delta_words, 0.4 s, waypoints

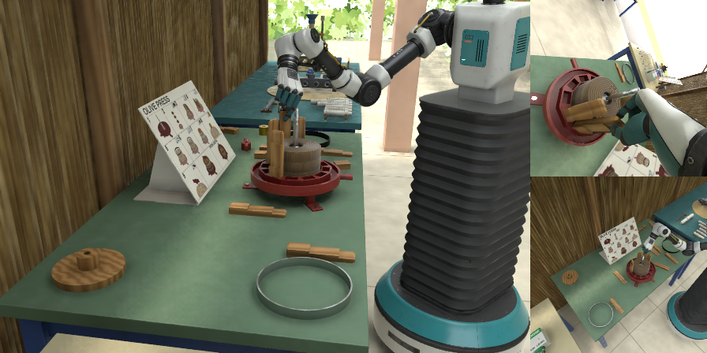R 58 356 1413, -32 94 -14, 32 -3 -95, 0, tips 15 35 124, 17 55 125, 6 46 63, -10 42 56, -22 41 51. Base. Camera 560, 0 36 93, 100 0 0

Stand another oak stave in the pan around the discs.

R down 11 close 1t502511496i501490496m500500500r500500500l501499501
